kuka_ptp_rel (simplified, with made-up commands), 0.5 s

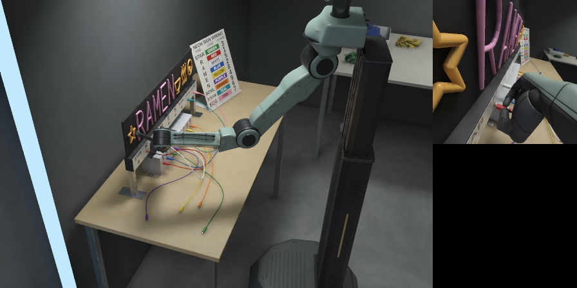R joints -19 36 63 -46 -97 121, 750 46 1008, 42 -12 -90, -20 -98 4, 0, tips 23 41 129, 25 65 131, 8 54 77, -14 52 68. Torso joints 774. Base. Camera 230 1709 2305, 11 -80 -59, -99 -14 0

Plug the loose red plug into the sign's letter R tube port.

PTP_REL {A1 0.36, A2 1.75, A3 -3.21, A4 0.15, A5 1.22, A6 0.76}
SET_thumb({thumb_x -0.2, thumb_y 2.2, thumb_z -0.9})
SET_index({index_x 0.0, index_y -1.9, index_z -0.9})
